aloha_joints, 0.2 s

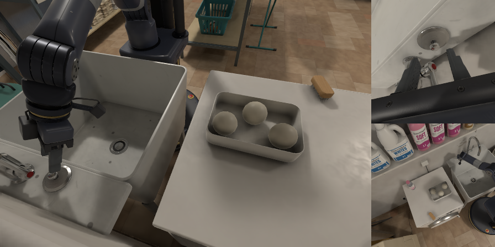R joints -17 58 42 -27 59 57, 755 127 379, 46 -26 -85, 50 87 0, 46. Torso joints 440. Camera 829 489 732, -57 -22 -79, -31 95 -4
[-0.304, 1.020, 0.740, -0.472, 1.029, 0.997, 0.42, 0.440]

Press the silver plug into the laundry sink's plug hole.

[-0.303, 1.016, 0.743, -0.471, 1.028, 0.996, 0.42, 0.440]
